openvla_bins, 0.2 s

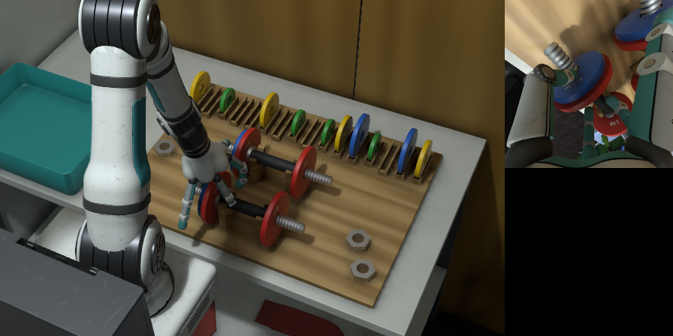R -67 46 1659, 30 58 76, 87 16 -47, 63, tips 0 -41 147, 112 -36 130, 22 31 146, -22 32 146, -113 -37 129. Base. Camera 1354, -3 -69 -73

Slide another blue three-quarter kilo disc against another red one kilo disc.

123 123 126 128 128 128 91 128 129 128 128 128 128 128 128 128 128 128 128 128 128 128 128 128 128
